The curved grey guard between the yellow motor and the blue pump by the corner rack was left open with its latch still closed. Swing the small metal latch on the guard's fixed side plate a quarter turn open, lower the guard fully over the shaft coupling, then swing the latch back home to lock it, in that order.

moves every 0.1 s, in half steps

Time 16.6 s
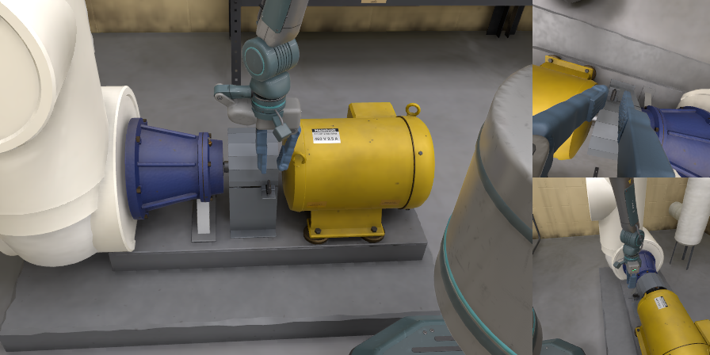C542 R505677458499600500400499493027e530527430

R501470486499500498540
R499486494499500498540
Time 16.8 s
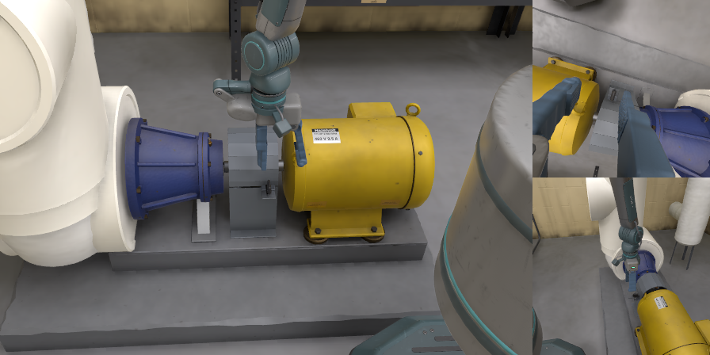C542 R505675457500600500400500493062e530523429

R501496497500500500529
hold
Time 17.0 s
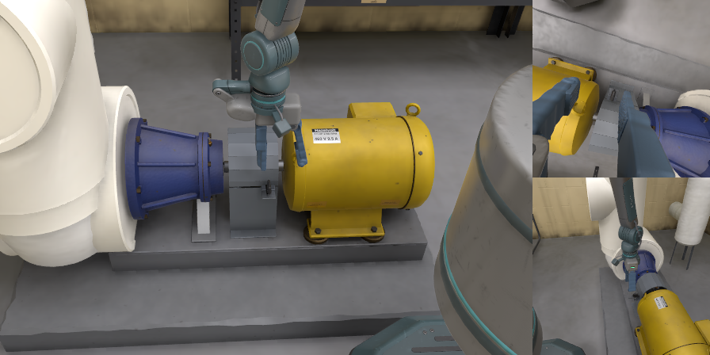C542 R505675457500600500400500493068e529523429

hold
hold
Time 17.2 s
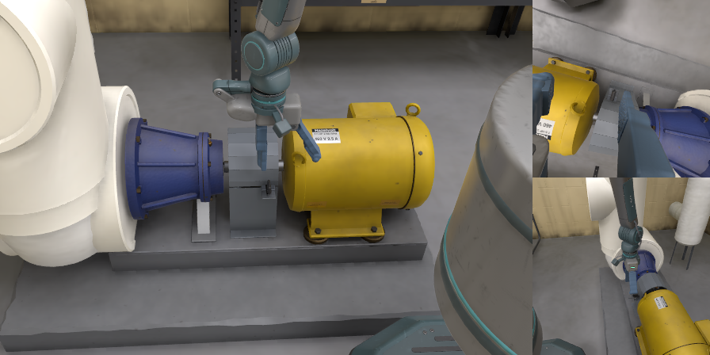C542 R505675457500600500400500493090e529523429

hold
hold
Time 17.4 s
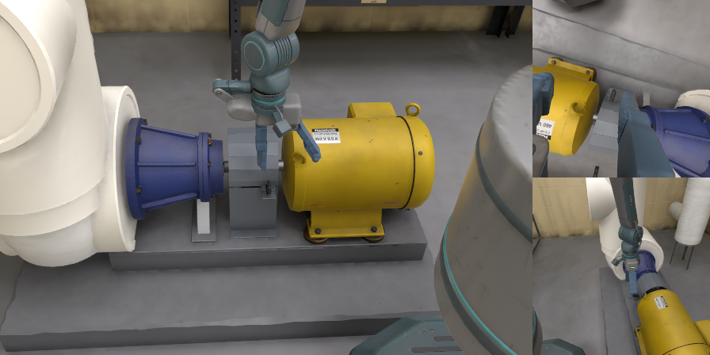C542 R505675457500600500400500493090e529523429

hold
hold
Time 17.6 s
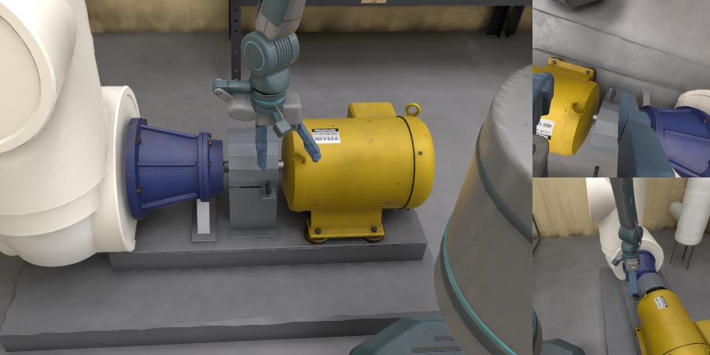C542 R505675457500600500400500493090e529523429

hold
hold
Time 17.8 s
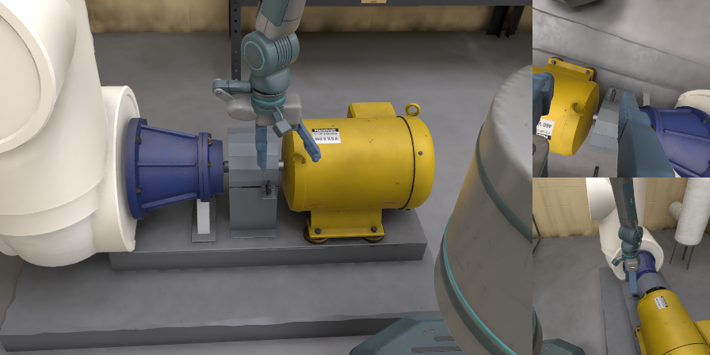C542 R505675457500600500400500493090e529523429

hold
hold
